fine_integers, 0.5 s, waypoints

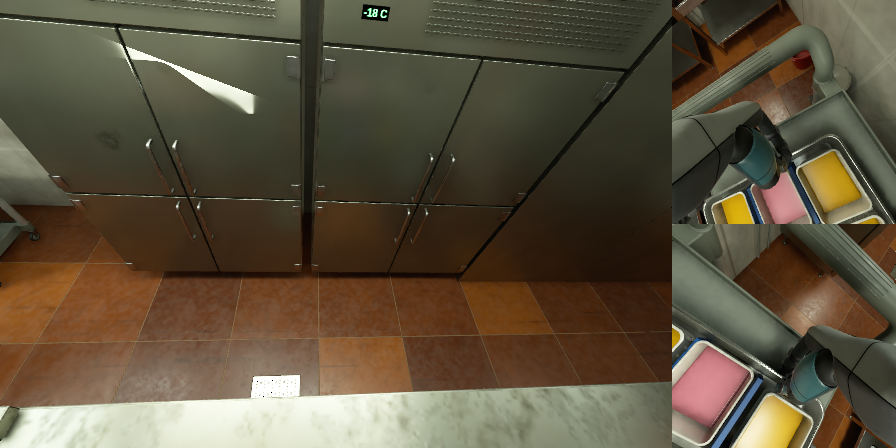R 563 -544 19, 8 61 -79, -11 -78 -61, 1, tips 22 53 152, 31 75 157, 5 73 157. L 850 14 82, -9 -60 -80, -11 -79 60, 0, tips 18 -53 147, 28 -63 152, 3 -61 151. Base. Camera -1135 -2520 1108, 61 -25 -75, -28 -96 9
56270,-54363,1885,-24739,1703,-471,51,2228,5310,15164,3066,7472,15715,508,7329,15667,85010,1427,8164,24880,-1814,-676,0,1784,-5287,14666,2829,-6293,15225,346,-6133,15140,0,0,0

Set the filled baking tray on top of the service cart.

56124,-54354,2014,-24761,1731,-428,1080,2215,4443,15218,3033,8007,15595,551,7906,15578,85015,1468,8122,24870,-1817,-678,2532,1977,-3474,15175,3227,-8189,15633,404,-7883,15544,3,3,0
